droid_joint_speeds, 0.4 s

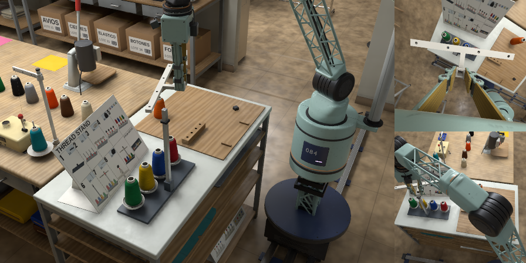R joints 28 28 63 0 89 43, 747 -384 492, -1 1 -100, -94 -33 1, 27. Torso joints 67. Camera 1784 256 1155, -71 -40 -58, -48 88 0

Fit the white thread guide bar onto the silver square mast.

[0.03, 0.23, -0.23, -0.01, 0.00, 0.61, 1.00, 0.000]
